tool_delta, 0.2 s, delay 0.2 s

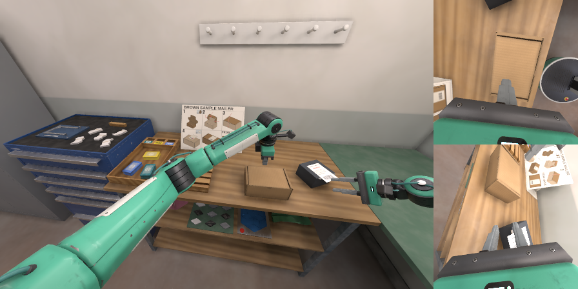R 486 470 396, -57 57 60, -10 -77 63, 32. L 218 438 500, 14 99 10, -16 12 -98, 0. Base. Camera 592, 0 56 83, 100 0 0

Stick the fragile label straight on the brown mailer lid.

R436478486486506484500 L537469509487486497500 B500500500
